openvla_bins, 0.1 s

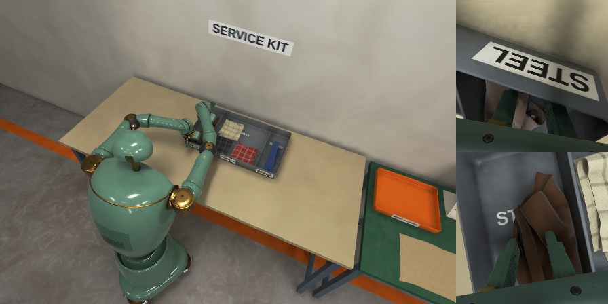R -125 -196 1732, 10 29 95, 92 33 -20, 34. L -200 -68 1653, 20 38 91, -92 -24 30, 32. Base. Camera 1287, 7 -62 -78

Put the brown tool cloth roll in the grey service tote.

128 128 128 128 128 128 79 128 128 128 128 128 128 65 128 128 128
